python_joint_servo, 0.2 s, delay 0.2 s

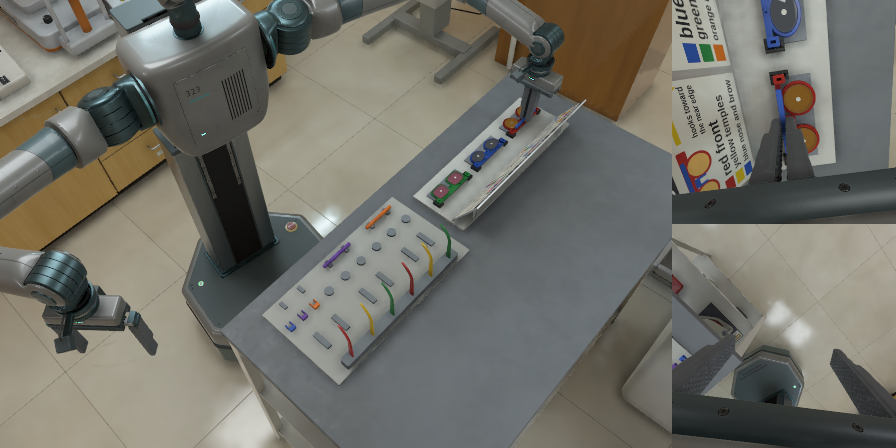R joints 112 73 -98 109 -79 100 -103, 503 -467 267, 0 0 -100, -64 -77 0, 128. L joints 76 87 -90 76 93 -76 -91, 441 760 47, 0 0 -100, -99 -17 0, 6. Torso joints 738. Base. Camera 1179 -359 1316, -50 30 -81, 59 80 -7
right.servo_j([1.960, 1.276, -1.707, 1.906, -1.383, 1.752, -1.803])
right.gripper.move(0.128)
left.servo_j([1.322, 1.518, -1.576, 1.335, 1.617, -1.319, -1.593])
left.gripper.move(0.006)
torso.move(0.738)
base.move(0.000, 0.000, 0.000)

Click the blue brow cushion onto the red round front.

left.servo_j([1.307, 1.509, -1.583, 1.322, 1.623, -1.299, -1.590])
left.gripper.move(0.000)
